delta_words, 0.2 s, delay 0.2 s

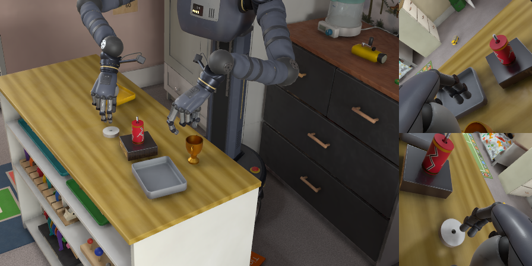R -262 907 1539, 0 100 -1, -15 -1 -99, 51, tips 15 14 124, 24 80 126, 6 80 125, -10 40 66, -21 39 59. L -13 838 1363, 0 100 0, 87 0 50, 51, tips 15 -14 124, 24 -80 125, 6 -80 125, -10 -40 66, -22 -39 60. Camera 960, 2 53 85, 100 -4 0

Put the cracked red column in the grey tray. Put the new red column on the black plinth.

R left 13 up 24 away 88 tipaway 1 cw 5 close 1t500502500i500500500m500500500r500500499l500500500 L left 83 up 27 away 24 ccw 2 close 1t500500500i500500500m500500500r500500500l501499500
